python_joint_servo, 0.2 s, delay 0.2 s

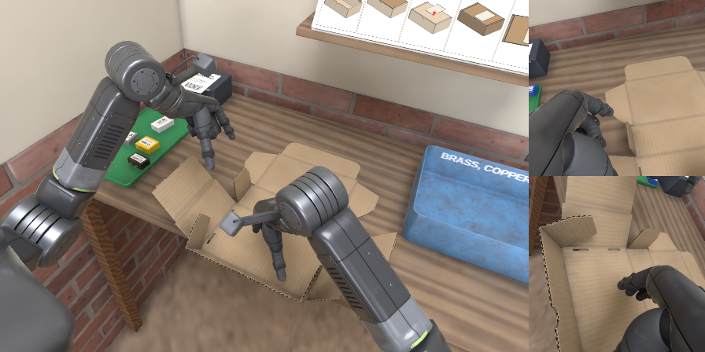R joints 71 24 -48 107 57 -95 21, 507 -51 71, -8 -7 -99, 75 65 -10, 96, tips 15 -12 123, 21 106 124, 4 106 125, -13 107 121, -28 104 102. L joints 73 13 -22 88 39 -103 49, 623 98 167, -7 -45 -89, -98 -11 14, 72, tips 15 13 123, 15 -105 124, 7 -43 75, -10 -40 66, -22 -39 60. Torso joints 180. Base. Camera 124 -168 614, 69 24 -68, 37 -93 4
right.servo_j([1.238, 0.428, -0.835, 1.866, 0.991, -1.651, 0.368])
right.gripper.move(0.096)
right.move_thumb(0.015, -0.012, 0.123)
right.move_index(0.021, 0.106, 0.124)
right.move_middle(0.004, 0.106, 0.125)
right.move_ring(-0.013, 0.107, 0.121)
right.move_little(-0.028, 0.104, 0.102)
left.servo_j([1.281, 0.232, -0.392, 1.529, 0.687, -1.798, 0.861])
left.gripper.move(0.072)
left.move_thumb(0.015, 0.013, 0.123)
left.move_index(0.015, -0.105, 0.124)
left.move_middle(0.007, -0.043, 0.075)
left.move_ring(-0.010, -0.040, 0.066)
left.move_little(-0.022, -0.039, 0.060)
torso.move(0.180)
base.move(0.000, 0.000, 0.000)

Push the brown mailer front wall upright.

right.servo_j([1.286, 0.405, -0.918, 1.963, 0.922, -1.804, 0.769])
right.move_ring(-0.013, 0.107, 0.122)
left.servo_j([1.396, 0.208, -0.446, 1.224, 0.804, -1.700, 1.051])
left.move_thumb(0.015, 0.012, 0.123)
left.move_index(0.015, -0.104, 0.124)
left.move_middle(0.007, -0.043, 0.074)
